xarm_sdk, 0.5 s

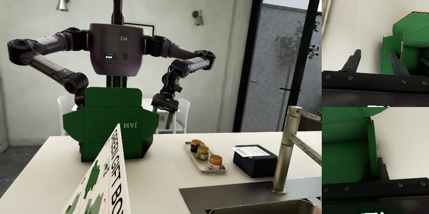R 516 -117 22, 45 3 -89, 6 -100 0, 9. L 497 188 124, 49 -27 -83, 6 -94 34, 62. Base. Camera 1302 9 388, -95 21 -22, 20 98 7
right.set_servo_cartesian([516.1, -117.0, 22.0, 179.8, -27.0, 3.6])
right.set_gripper_position(72)
left.set_servo_cartesian([497.3, 187.9, 123.8, 157.6, -26.2, 14.0])
left.set_gripper_position(481)
base.move(0.0, 0.0, 0.0)

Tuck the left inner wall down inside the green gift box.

right.set_servo_cartesian([517.0, -116.2, 20.4, 180.0, -27.9, 3.6])
right.set_gripper_position(60)
left.set_servo_cartesian([501.4, 124.0, 124.3, 157.6, -26.1, 13.9])
left.set_gripper_position(482)
base.move(-0.1, -0.1, 0.0)
